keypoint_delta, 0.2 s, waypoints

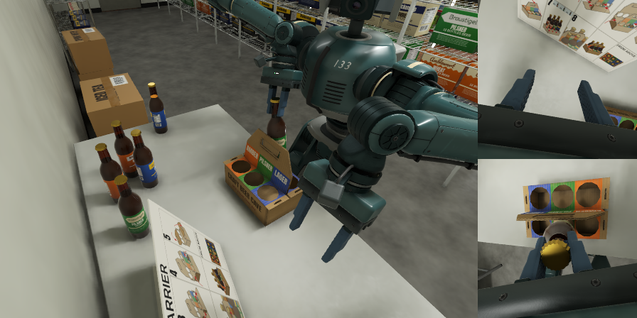R 113 410 696, -12 93 -36, -70 17 69, 29. L 125 385 250, -26 95 -17, -60 -2 80, 61. Base. Camera 1507, 1 65 76, 100 -1 0

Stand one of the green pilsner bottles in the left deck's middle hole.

R493502497497499502509498490 L500500501 B500500500
